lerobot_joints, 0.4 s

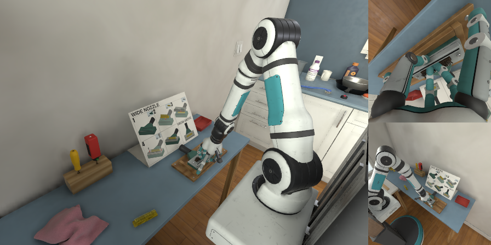R joints 32 29 135 66 8 -97, 424 -188 62, 25 0 -97, 97 -1 25, 10, tips 0 -12 145, 101 -33 139, 8 11 146, -7 11 146, -101 -33 139. Torso joints 685. Base. Camera 49 496 753, 52 -67 -53, -75 -65 8
{"j1.pos": 32.1, "j2.pos": 28.7, "j3.pos": 135.2, "j4.pos": 66.3, "j5.pos": 8.4, "j6.pos": -96.9, "grip.pos": 7, "thumb_x.pos": 0.0, "thumb_y.pos": -12.5, "thumb_z.pos": 145.3, "index_x.pos": 100.7, "index_y.pos": -32.9, "index_z.pos": 138.7, "middle_x.pos": 7.8, "middle_y.pos": 11.2, "middle_z.pos": 146.0, "ring_x.pos": -7.3, "ring_y.pos": 11.2, "ring_z.pos": 146.1, "little_x.pos": -101.2, "little_y.pos": -32.7, "little_z.pos": 139.0, "t1.pos": 685.0, "forward.pos": 0.0, "left.pos": 0.0, "turn_left.pos": 0.0}

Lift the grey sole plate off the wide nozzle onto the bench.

{"j1.pos": 30.6, "j2.pos": 26.9, "j3.pos": 133.0, "j4.pos": 28.8, "j5.pos": 12.4, "j6.pos": -57.9, "grip.pos": 0, "thumb_x.pos": 0.0, "thumb_y.pos": -1.9, "thumb_z.pos": 138.8, "index_x.pos": 92.2, "index_y.pos": -30.3, "index_z.pos": 143.7, "middle_x.pos": 1.9, "middle_y.pos": 1.6, "middle_z.pos": 140.0, "ring_x.pos": -1.6, "ring_y.pos": 1.6, "ring_z.pos": 140.4, "little_x.pos": -94.3, "little_y.pos": -31.0, "little_z.pos": 143.6, "t1.pos": 685.0, "forward.pos": 0.1, "left.pos": 0.1, "turn_left.pos": 0.0}
